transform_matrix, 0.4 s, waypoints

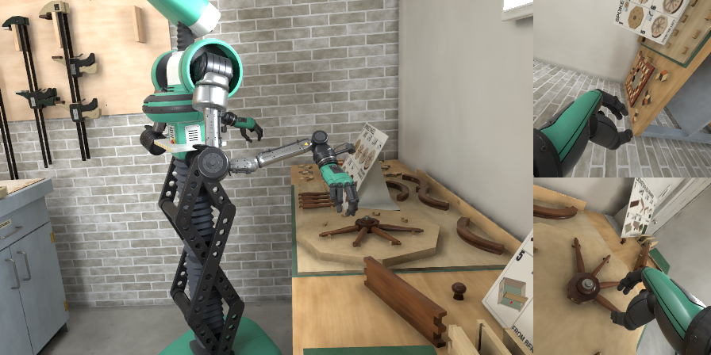R 261 -529 954, -5 -10 -99, -7 -99 10, 40, tips 14 19 124, 24 74 126, 6 75 125, -10 40 64, -21 39 58. L 397 360 1056, 48 32 -82, -80 55 -25, 26, tips 15 -26 124, 24 -67 126, 7 -68 125, -10 -41 66, -21 -39 59. Base. Camera -445 -1481 1344, 42 88 -23, 89 -45 -7
right matrix: 0.996 -0.068 -0.050 0.261 -0.072 -0.993 -0.098 -0.529 -0.043 0.101 -0.994 0.954; gripper: 0.040; thumb: 0.014 0.019 0.124; index: 0.024 0.074 0.126; middle: 0.006 0.075 0.125; ring: -0.010 0.040 0.064; little: -0.021 0.039 0.058
left matrix: -0.371 -0.796 0.479 0.397 -0.772 0.551 0.317 0.360 -0.516 -0.252 -0.819 1.056; gripper: 0.026; thumb: 0.015 -0.026 0.124; index: 0.024 -0.067 0.126; middle: 0.007 -0.068 0.125; ring: -0.010 -0.041 0.066; little: -0.021 -0.039 0.059
base: 0.000 0.000 0.000

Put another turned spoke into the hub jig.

right matrix: 0.980 0.139 -0.142 0.247 0.089 -0.946 -0.312 -0.513 -0.177 0.293 -0.940 1.006; index: 0.024 0.075 0.126; ring: -0.010 0.040 0.065; little: -0.021 0.039 0.059
left matrix: -0.371 -0.796 0.479 0.397 -0.772 0.551 0.317 0.360 -0.516 -0.253 -0.819 1.056; thumb: 0.015 -0.027 0.124
